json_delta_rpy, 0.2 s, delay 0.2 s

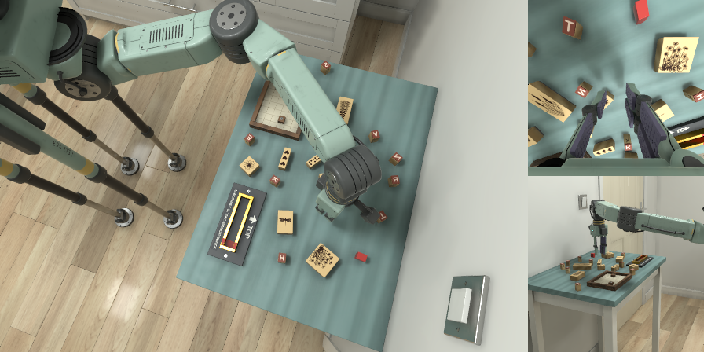R 770 -293 67, 0 -1 -100, -68 -73 0, 32. Base. Camera 656 -459 832, -5 30 -95, 100 -1 -6

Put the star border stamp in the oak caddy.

{"arm": {"position": {"x": -8.8, "y": 9.4, "z": 0.0}, "rotation": {"roll": -0.2, "pitch": 0.3, "yaw": 14.0}}}
